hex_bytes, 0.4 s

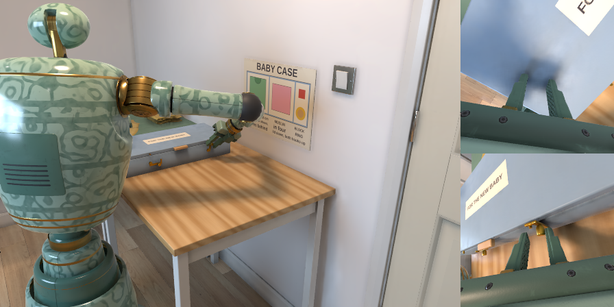R -76 518 1458, -66 67 33, 73 47 51, 27. L -426 493 1381, 9 99 8, 83 -3 -56, 31. Base. Camera 592, 0 36 93, 100 0 0

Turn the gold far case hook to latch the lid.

7F97CD80A79B80C7B7C408038017E6800800800B90800800800
